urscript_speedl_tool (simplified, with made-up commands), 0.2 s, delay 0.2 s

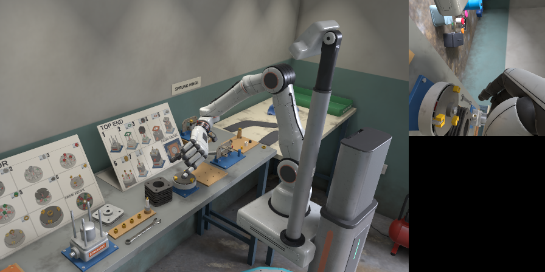R -69 761 1281, -72 60 -34, 39 -5 -92, 90, tips 21 -11 176, 21 141 179, 9 62 106, -14 58 94, -31 55 85. Base. Camera 875, 2 43 90, 100 -5 0

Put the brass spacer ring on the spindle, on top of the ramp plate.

speedl(in_tool([0.080, -0.104, -0.227, 0.37, 0.24, 0.30]), a=5)
rq_move(139)
set_thumb([0.000, 0.041, 0.000])
set_index([0.000, -0.040, -0.001])
set_middle([0.000, 0.000, 0.000])
set_ring([0.000, 0.000, 0.000])
set_little([0.000, 0.000, 0.000])
set_base([0.000, 0.000, 0.00])
